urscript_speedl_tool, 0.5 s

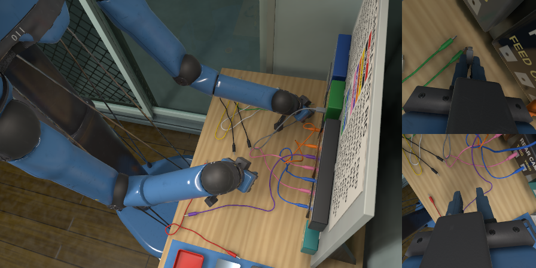R -12 912 356, 29 88 38, 79 0 -62, 28. L 222 1111 659, 51 82 28, 49 -1 -87, 12. Base. Camera 1156, -14 87 47, 99 16 0

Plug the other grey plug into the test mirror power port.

speedl(in_tool([0.000, 0.000, 0.000, 0.00, 0.00, 0.00]), a=5) # right
rq_move(180) # right
speedl(in_tool([0.011, -0.081, -0.135, -0.04, 0.00, 0.08]), a=5) # left
rq_move(255) # left
set_base([0.000, 0.000, 0.000])
